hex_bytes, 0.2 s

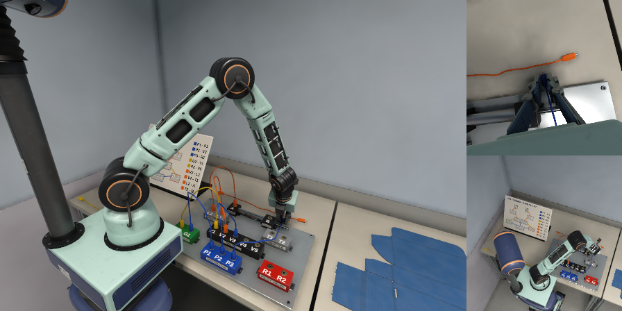R 221 588 743, 20 89 42, 90 0 -43, 14. Base. Camera 617, 1 39 92, 100 -2 0

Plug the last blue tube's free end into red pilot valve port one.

84C801761800800800F44800800800
